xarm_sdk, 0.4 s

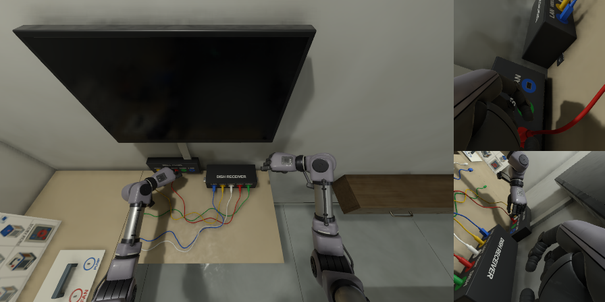R 558 -189 197, 31 27 -91, 8 95 30, 10, tips 16 29 108, 22 64 109, 5 43 74, -11 40 66, -27 38 60. L 587 287 59, 53 4 -85, -43 87 -23, 9, tips 16 -29 109, 22 -63 110, 5 -43 73, -11 -41 65, -27 -38 59. Base. Head 0 55. Camera 232 0 809, 57 0 -82, 0 -100 0
right.set_servo_cartesian([557.9, -188.6, 197.2, 161.5, 15.7, 170.1])
right.set_gripper_position(89)
right.move_thumb(15.7, 28.6, 107.8)
right.move_index(22.5, 64.2, 109.3)
right.move_middle(5.0, 43.2, 74.3)
right.move_ring(-11.3, 39.7, 65.9)
right.move_little(-27.1, 37.8, 59.9)
left.set_servo_cartesian([587.4, 286.7, 59.4, -164.7, 28.4, -146.2])
left.set_gripper_position(81)
left.move_thumb(15.7, -29.3, 108.7)
left.move_index(22.4, -63.4, 109.6)
left.move_middle(5.0, -43.5, 73.0)
left.move_ring(-11.4, -40.9, 64.8)
left.move_little(-27.2, -38.3, 58.6)
base.move(0.0, 0.0, 0.0)
head.move(-0.1, 54.9)

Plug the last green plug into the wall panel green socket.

right.set_servo_cartesian([557.9, -188.6, 197.3, 161.6, 15.7, 170.1])
right.set_gripper_position(95)
right.move_thumb(15.7, 28.4, 107.9)
right.move_index(22.4, 64.0, 109.4)
right.move_middle(5.0, 43.3, 74.0)
right.move_ring(-11.5, 40.1, 65.6)
right.move_little(-27.0, 37.7, 59.1)
left.set_servo_cartesian([562.9, 289.2, 98.4, -165.5, 28.9, -141.4])
left.set_gripper_position(88)
left.move_thumb(15.9, -28.4, 108.1)
left.move_index(22.5, -64.0, 109.6)
left.move_middle(5.0, -43.5, 73.3)
left.move_ring(-11.5, -40.2, 65.6)
left.move_little(-27.3, -37.6, 59.3)
base.move(0.2, 0.0, 0.0)
